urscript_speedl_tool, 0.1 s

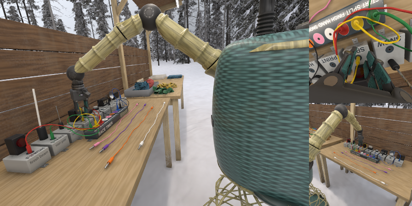R -445 251 846, -9 99 10, -73 0 -68, 30. Base. Camera 368, -2 26 97, 100 9 0

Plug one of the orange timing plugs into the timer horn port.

speedl(in_tool([0.083, 0.008, -0.179, -0.14, 0.41, 0.34]), a=5)
rq_move(187)
set_base([0.000, 0.000, 0.00])
